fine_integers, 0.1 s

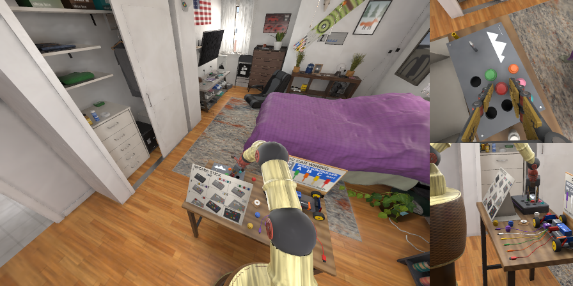R 774 45 83, 23 25 -94, 75 -66 1, 41. Base. Camera 66 191 1020, 75 0 -66, 0 -100 0
77373,4482,8322,-27017,-12214,-4847,4055,0,0,0

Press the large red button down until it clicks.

77208,4448,8818,-27009,-12214,-4853,4753,-1,-16,-3
